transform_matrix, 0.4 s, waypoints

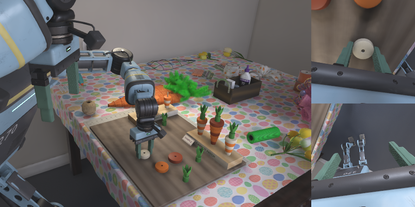R 378 -210 455, 0 0 -100, 0 -100 0, 110. L 490 198 29, 0 0 -100, -75 -66 1, 44. Base. Camera 610 -663 704, -9 88 -46, 99 12 5
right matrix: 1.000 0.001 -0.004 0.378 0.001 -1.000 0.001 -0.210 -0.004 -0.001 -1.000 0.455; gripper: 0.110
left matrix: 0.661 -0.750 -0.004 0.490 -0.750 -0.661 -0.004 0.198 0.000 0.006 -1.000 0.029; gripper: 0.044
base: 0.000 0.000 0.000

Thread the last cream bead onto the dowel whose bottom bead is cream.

left matrix: 0.661 -0.750 -0.004 0.501 -0.750 -0.661 -0.004 0.236 0.001 0.005 -1.000 0.059; gripper: 0.035
